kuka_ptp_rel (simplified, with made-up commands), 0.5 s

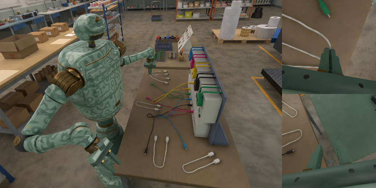R joints -28 48 26 139 64 -82 46, 369 -397 1022, 67 0 -75, 1 -100 1, 32. L joints -32 36 57 105 105 -136 -56, 150 593 929, 0 -8 -100, -97 -24 2, 3. Torso joints 408. Base. Camera 652 -685 1674, -35 73 -58, 92 40 -5

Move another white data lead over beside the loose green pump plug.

R: PTP_REL {A1 0.05, A2 -0.14, A3 -0.25, A4 -0.14, A5 -0.26, A6 0.14, A7 -0.15}
L: PTP_REL {A1 2.92, A2 -11.61, A3 2.71, A4 0.18, A5 -12.94, A6 3.08, A7 -13.00}
L: GRIP(0.0)
SET_torso({t1 1.3})
